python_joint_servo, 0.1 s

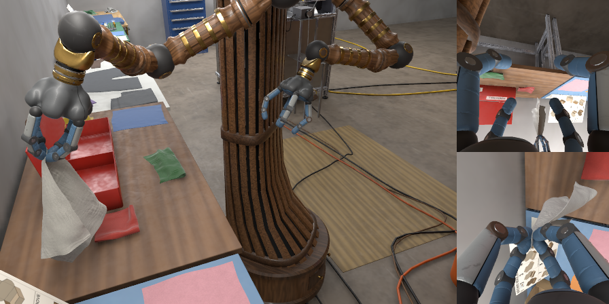R joints -27 -61 115 99 36 -102 -80, -233 -924 1221, -30 -36 -88, 95 0 -33, 4, tips 0 -13 176, 11 1 174, 1 11 175, -11 -2 174. L joints 6 51 -115 136 37 -69 -29, 82 -223 1049, -27 -51 -82, 90 17 -40, 100, tips 0 60 179, 60 0 179, 0 -59 179, -60 0 179. Torso joints 532. Base. Camera 443 -1317 1599, -41 76 -51, 89 45 -3
right.servo_j([-0.472, -1.061, 2.013, 1.727, 0.636, -1.772, -1.388])
right.gripper.move(0.004)
right.move_thumb(0.000, -0.013, 0.176)
right.move_index(0.011, 0.001, 0.174)
right.move_middle(0.001, 0.011, 0.175)
right.move_ring(-0.011, -0.002, 0.174)
left.servo_j([0.111, 0.887, -2.006, 2.377, 0.640, -1.208, -0.510])
left.gripper.move(0.100)
left.move_thumb(0.000, 0.060, 0.179)
left.move_index(0.060, 0.000, 0.179)
left.move_middle(0.000, -0.059, 0.179)
left.move_ring(-0.060, 0.000, 0.179)
torso.move(0.532)
base.move(0.000, 0.000, 0.000)

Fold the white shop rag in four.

right.servo_j([-0.451, -1.052, 1.991, 1.841, 0.610, -1.820, -1.332])
right.gripper.move(0.000)
right.move_thumb(0.000, -0.005, 0.171)
right.move_index(-0.001, 0.000, 0.167)
right.move_middle(0.000, -0.002, 0.167)
right.move_ring(0.001, 0.000, 0.167)
left.move_middle(0.000, -0.060, 0.179)
